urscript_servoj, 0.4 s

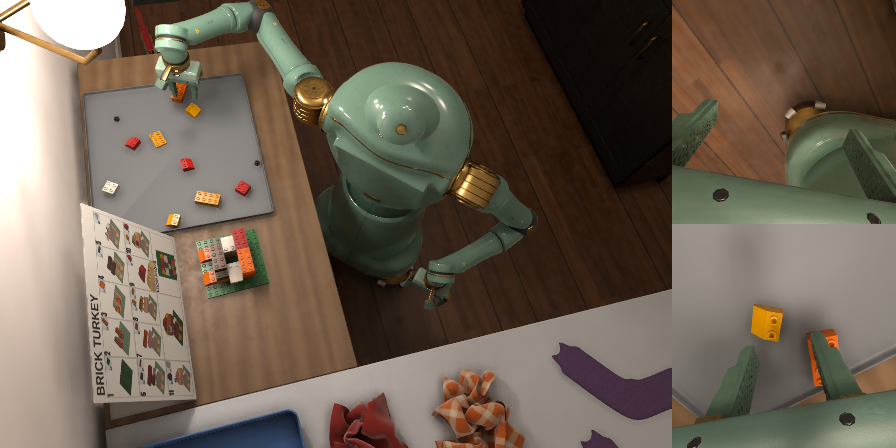R joints 109 125 -69 112 -131 135 -84, 265 -594 875, 0 1 -100, 38 -92 -1, 46. L joints -13 38 -12 130 53 -101 62, 285 292 495, 1 0 -100, -1 -100 0, 110. Torso joints 105. Base. Camera 962 141 2122, -41 -12 -90, -48 87 11
servoj([1.9077, 2.1775, -1.2081, 1.9493, -2.2861, 2.3555, -1.4693]) # right
rq_move(148) # right
servoj([-0.2213, 0.6713, -0.2084, 2.2626, 0.9312, -1.7608, 1.0874]) # left
rq_move(0) # left
set_torso([0.105])
set_base([0.000, 0.000, 0.0000])

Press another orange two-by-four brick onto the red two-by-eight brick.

servoj([1.9245, 2.2380, -1.2856, 1.8304, -2.3084, 2.2830, -1.5677]) # right
servoj([-0.2198, 0.6703, -0.2102, 2.2578, 0.9298, -1.7582, 1.0851]) # left
set_torso([0.106])
set_base([0.000, 0.000, -0.0001])
